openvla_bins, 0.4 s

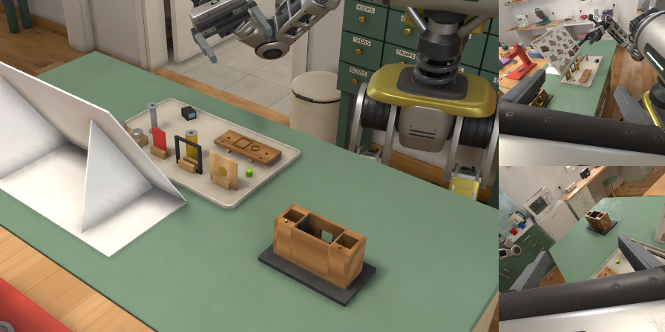R -19 -240 1220, 43 70 -57, -89 45 -11, 110. L 433 -270 1043, -94 7 33, 31 -18 93, 110. Base. Camera 734, 0 -82 -57

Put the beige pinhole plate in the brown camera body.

91 172 114 146 140 142 181 128 128 128 128 128 128 255 128 128 128
